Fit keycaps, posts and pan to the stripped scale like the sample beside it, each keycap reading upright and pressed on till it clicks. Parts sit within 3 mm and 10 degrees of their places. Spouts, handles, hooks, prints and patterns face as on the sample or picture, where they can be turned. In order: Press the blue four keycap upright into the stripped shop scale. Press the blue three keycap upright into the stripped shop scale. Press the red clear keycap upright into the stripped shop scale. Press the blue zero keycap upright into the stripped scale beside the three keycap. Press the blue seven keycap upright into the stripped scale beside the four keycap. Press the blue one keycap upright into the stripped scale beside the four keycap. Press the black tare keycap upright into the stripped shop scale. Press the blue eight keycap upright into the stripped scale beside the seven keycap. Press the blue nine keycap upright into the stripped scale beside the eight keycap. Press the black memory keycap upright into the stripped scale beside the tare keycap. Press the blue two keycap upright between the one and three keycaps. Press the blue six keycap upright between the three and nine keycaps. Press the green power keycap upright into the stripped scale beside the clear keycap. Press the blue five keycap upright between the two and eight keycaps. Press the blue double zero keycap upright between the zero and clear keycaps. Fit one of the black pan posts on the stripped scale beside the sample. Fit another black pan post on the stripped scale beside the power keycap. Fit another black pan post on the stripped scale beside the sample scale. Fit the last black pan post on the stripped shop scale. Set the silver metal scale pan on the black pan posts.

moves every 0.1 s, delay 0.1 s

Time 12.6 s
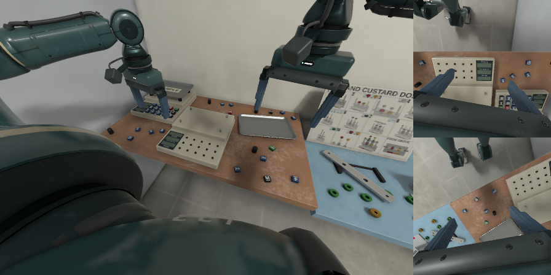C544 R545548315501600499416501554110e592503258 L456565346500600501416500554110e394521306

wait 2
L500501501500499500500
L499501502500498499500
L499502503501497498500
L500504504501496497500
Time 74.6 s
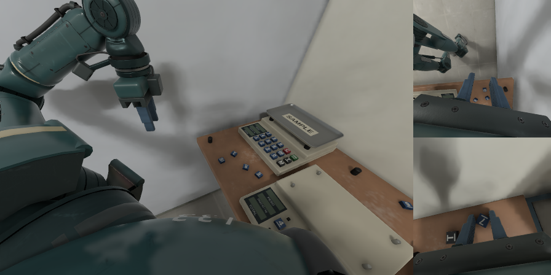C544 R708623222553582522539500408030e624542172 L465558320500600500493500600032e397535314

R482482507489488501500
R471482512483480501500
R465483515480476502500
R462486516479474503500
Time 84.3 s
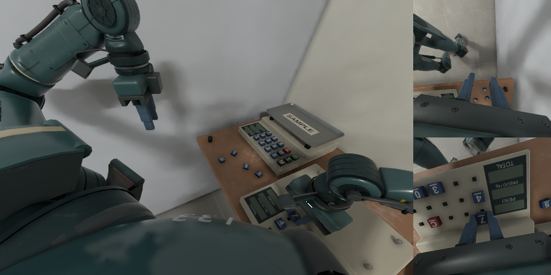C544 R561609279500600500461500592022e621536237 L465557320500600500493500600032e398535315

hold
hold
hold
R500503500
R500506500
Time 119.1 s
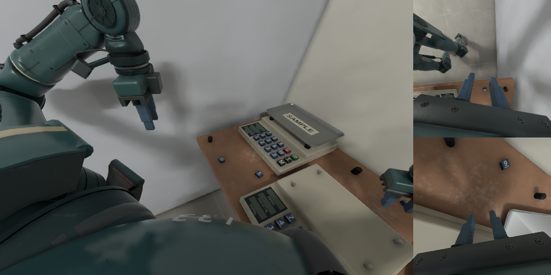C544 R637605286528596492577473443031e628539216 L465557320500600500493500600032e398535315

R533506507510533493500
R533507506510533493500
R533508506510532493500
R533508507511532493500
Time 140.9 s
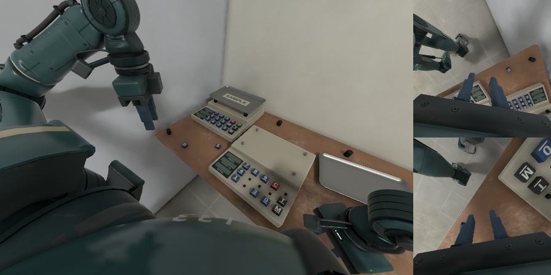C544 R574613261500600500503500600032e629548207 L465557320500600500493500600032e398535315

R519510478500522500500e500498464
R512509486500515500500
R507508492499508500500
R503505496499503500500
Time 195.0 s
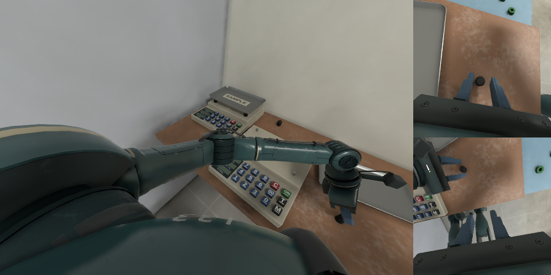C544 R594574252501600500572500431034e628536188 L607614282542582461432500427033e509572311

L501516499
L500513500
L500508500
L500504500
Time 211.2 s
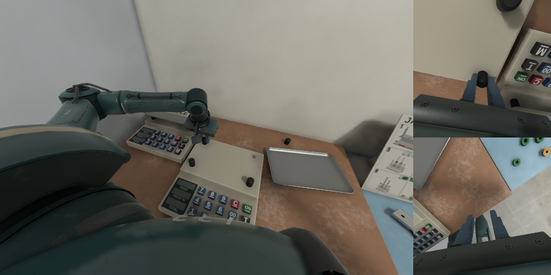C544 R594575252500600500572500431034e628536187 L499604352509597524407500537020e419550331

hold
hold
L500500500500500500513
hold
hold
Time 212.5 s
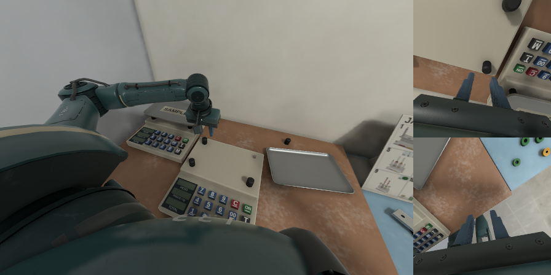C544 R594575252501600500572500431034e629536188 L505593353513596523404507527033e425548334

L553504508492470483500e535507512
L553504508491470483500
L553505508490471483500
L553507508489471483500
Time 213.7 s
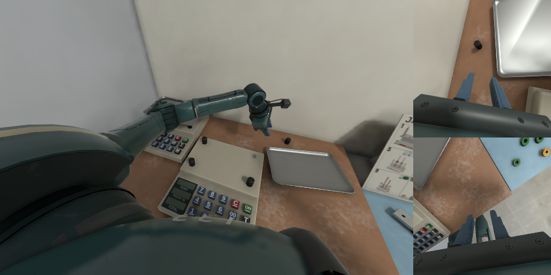C544 R594575252501600500572500431034e628536188 L575600364556581514475533409033e474566335

L552512509479476485500
L544514507482480488500
L532518505487485491500
L519519503492491494500
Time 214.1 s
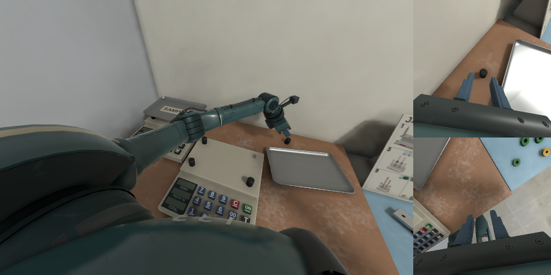C544 R594574252501600500572500431034e628536188 L596606367568573511511505401033e493568326

L507517502
L501512501
hold
hold
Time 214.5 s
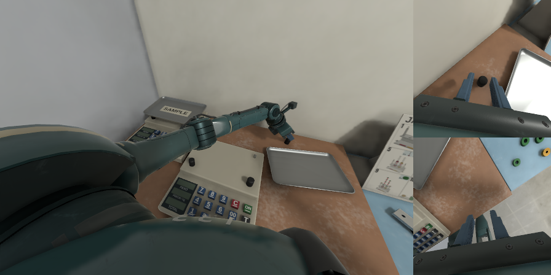C544 R594574252501600500572500431034e628536188 L600612368570571511516500401033e496569323

hold
hold
L502502500
L504505499
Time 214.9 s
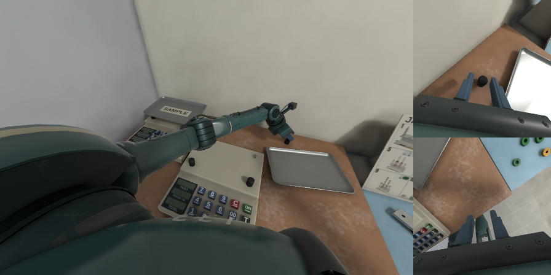C544 R594574252501600500572500431034e628536188 L600612368570571511516500401033e497569323

L505507498
L504508499
L503510499
L501511500
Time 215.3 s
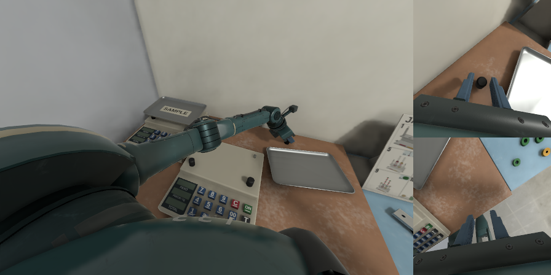C544 R594574252501600500572500431034e628536188 L602616367570571511516500401033e500569321

L500509500
L500506500
hold
L500501500
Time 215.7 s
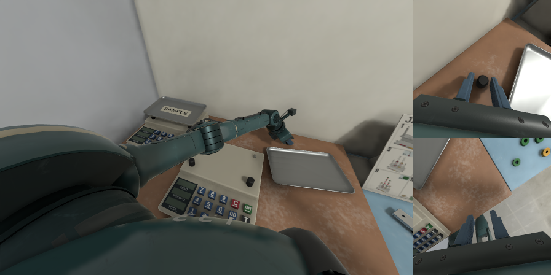C544 R594574252501600500572500431034e628536188 L602618367570571511516500401033e501569319

L500500500500499500476
hold
hold
hold
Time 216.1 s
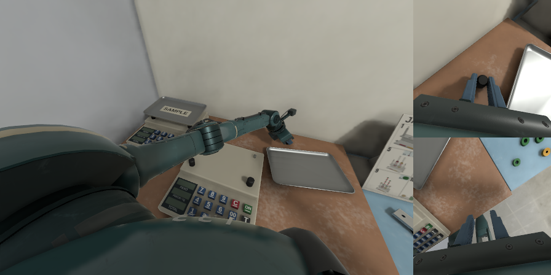C544 R594574252501600500572500431034e628536188 L602618367570571512517500401021e501570319

hold
hold
L499495500500501501500
L497489498500503501500
L490484492500507502500
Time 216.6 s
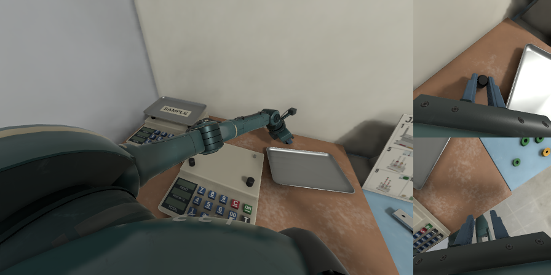C544 R594574252500600500572500431034e628536188 L601616367569571511515500401020e500569321

L479482484500513504500e469503519
L466478474500521505500e459503522
L456475466500527506500e454502520
L451474462499530504500e457501517
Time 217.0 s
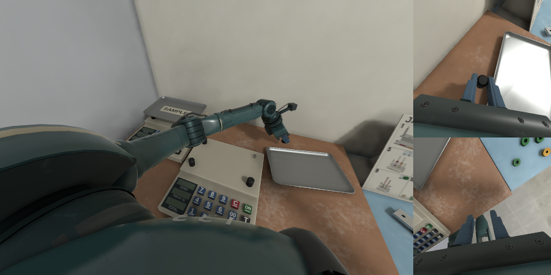C544 R594574252500600500572500431034e628536187 L587607356564576493486502401020e483571329

L449475461498532502500e461500513
L448477461497533500500e464501509
L449479461496533497500e467502506
L454483464496529495500
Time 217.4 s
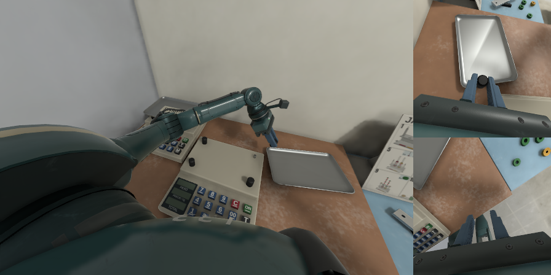C544 R594574252500600500572500431034e628536187 L564598339553576462442499418020e466572334

L460487470496525495500
L472493479496518496500
L484499487497510497500
L493501494
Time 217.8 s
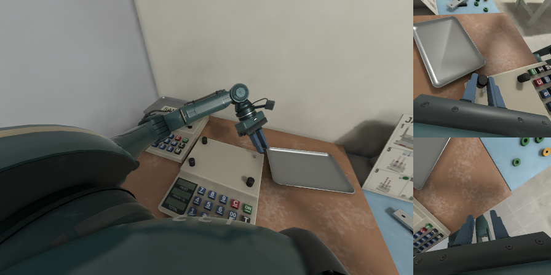C544 R594574252500600500572500431034e628536188 L551595330544571446422500437020e458574334

L498500498499502499500
hold
L501500500500500500500
hold
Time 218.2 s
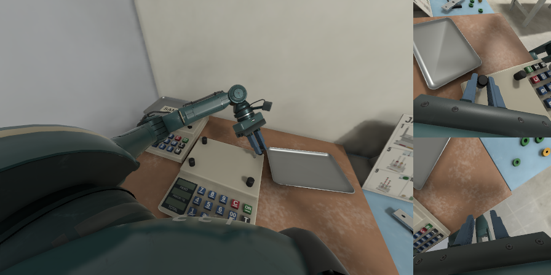C544 R594574252501600500572500431034e628536188 L551595329544571444421500438020e458574333

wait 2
L497503502
L494507504
L494509504
L496509503
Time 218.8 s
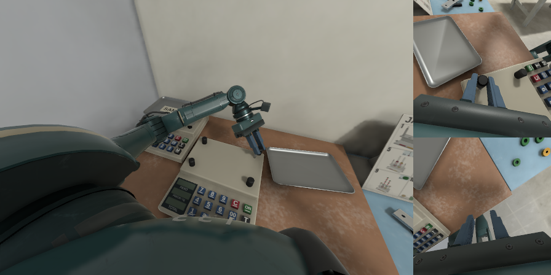C544 R594574252501600500572500431034e628536188 L549597330544571444421500438020e456575333

L498507502
L499506501
L500506500
L500508500
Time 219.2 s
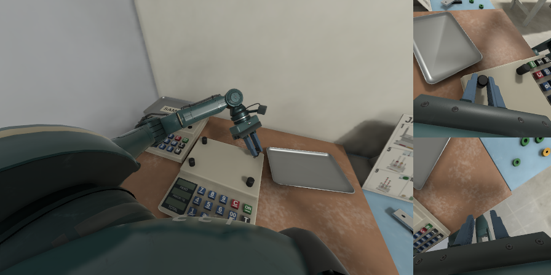C544 R594574252501600500572500431034e628536188 L549600331544571444421500438020e456576332

L500511500
L500514500
L500514500
L500512500
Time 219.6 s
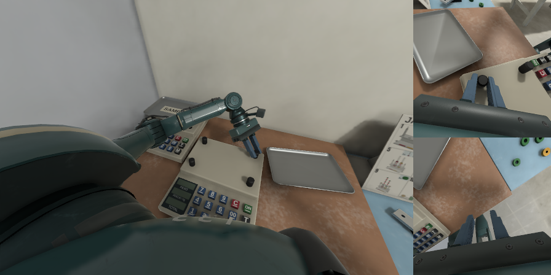C544 R594574252501600500572500431034e629536188 L549603331544570444421500438020e456577332

L500512500
L500511500
L500507500
L500503500
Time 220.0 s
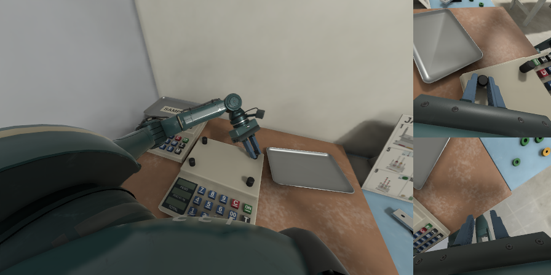C544 R594575252501600500572500431034e629536188 L549603331544570444421501438020e456577332

L500502500
hold
hold
L500500500500500500500
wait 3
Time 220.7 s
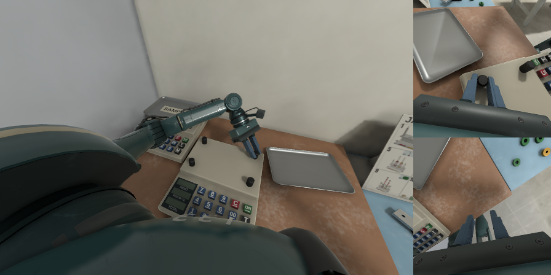C544 R594574252501600500572500431034e628536188 L549603331544570444421500438020e455577332

L500500500500500500514
hold
hold
hold
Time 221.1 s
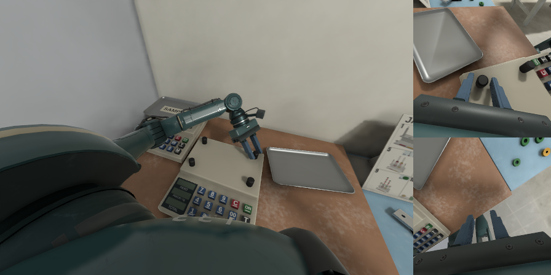C544 R594574252501600500572500431034e628536188 L549603331544570444421500438034e456577332

R501500501500498500484 L500498500
R502500504501495500500 L500492500
R504502509502489499500 L502484501503501501500
R508507515503480499500 L506476504509505501500
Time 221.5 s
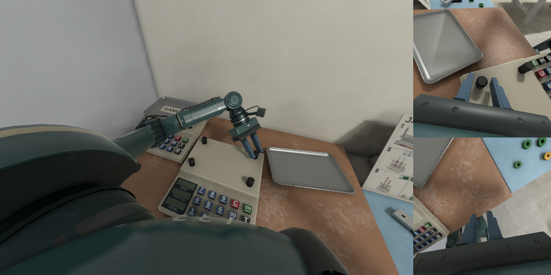C544 R595575254501600502578500438018e629537188 L549600331543572445421501439034e456576333

R511513521504473499500 L511476508516511500484
R512517524505468497500 L517488511522516501500
R513519526505466496500 L520501514526520502500
R513520526505466496500 L520509515527522503500
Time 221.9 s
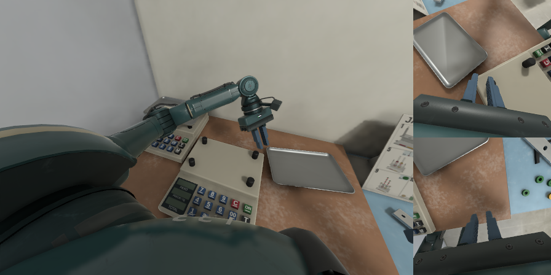C544 R601583266502600509599500486018e629540192 L557594337529589465408517466018e468566336

R513521526505466495500 L520514515526523505500
R513522526505466494500 L520519514525523507500
R514523527505466494500e501504508 L519525513522522508500
R514523526505466493500e500504510 L515532511517519507500
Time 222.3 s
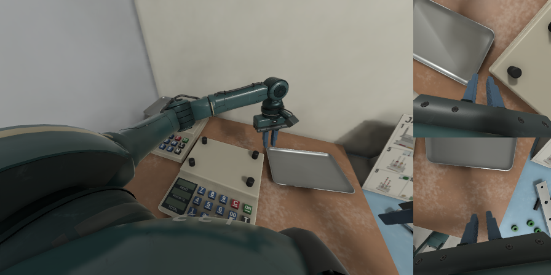C544 R607593278503598518593491537018e629543197 L565604343511599492401511505018e484560333

R513522526505466492500 L510534508512513505500
R513523526505466492500 L505527504506506502500
R513524527505466491500 L501517500
R513525526504466490500 L500507500500500500500
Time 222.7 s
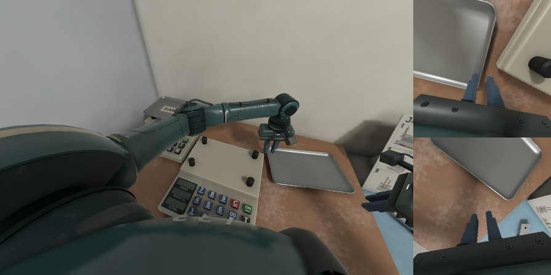C544 R612602288504597525565479573018e629547202 L567613344507600499401507514018e489562330

R512525526504467489500
R512524524504470489500 L500500499
R511522520503475491500
R507517514502482494500
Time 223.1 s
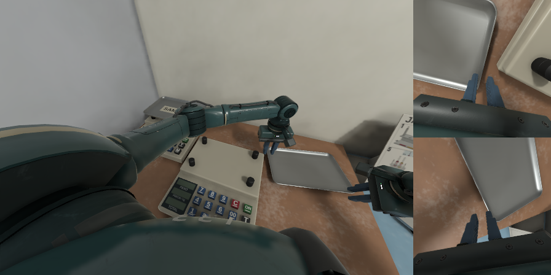C544 R617613299505595532523468592018e629551208 L567614344507600499401507514018e489562330

R503512507501490496500
R502505503501496498500
hold
hold
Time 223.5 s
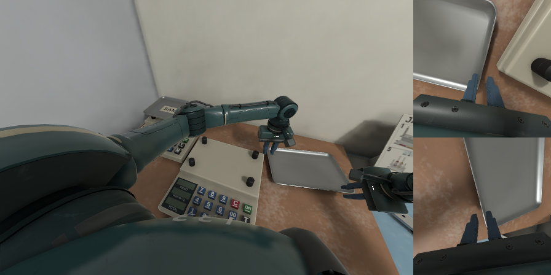C544 R618616301505594534513466593018e628553209 L567614344507600499401507514018e489562330

R502504502 L502504501
R503509505500500500500 L503507501
R503512506 L503510501
R502512506 L503511501
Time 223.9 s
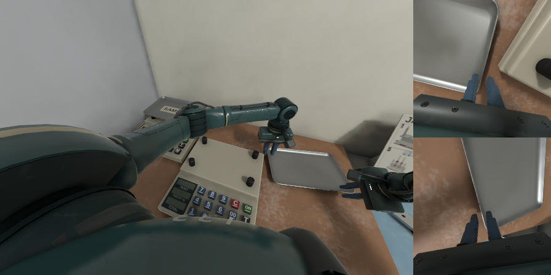C544 R619619303505594534513466593018e628554211 L568616345507600499401507514018e490563329

R502510504 L502509500
R501507502 L500506500
R500503501 L500503500
hold
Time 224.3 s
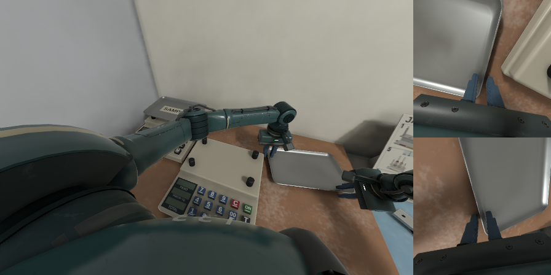C544 R619622304505594534513466593018e627556212 L568619345507600499401507514018e491564328

hold
R500500500500500500482 L500500500500500500482
hold
hold
